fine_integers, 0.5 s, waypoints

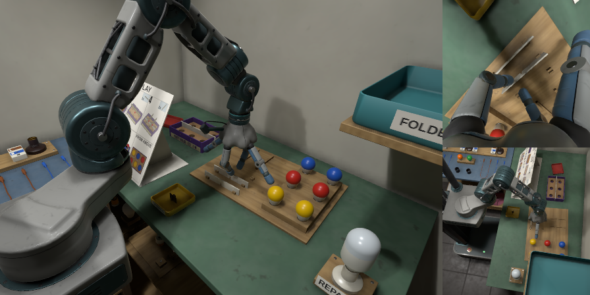R 562 4 61, -1 0 -100, 100 5 -1, 21, tips 0 -20 157, 124 0 138, 0 20 157, -124 0 138. Base. Camera 40 -422 533, 63 59 -51, 70 -72 3
56214,403,6139,-21595,-22734,72,2130,0,-2032,15746,12401,0,13816,0,1998,15745,-12376,0,13839,0,0,0

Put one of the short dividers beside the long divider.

56219,517,3215,-21746,-22684,-45,2134,0,-2029,15749,12424,0,13788,0,2048,15710,-12422,0,13834,14,0,-4
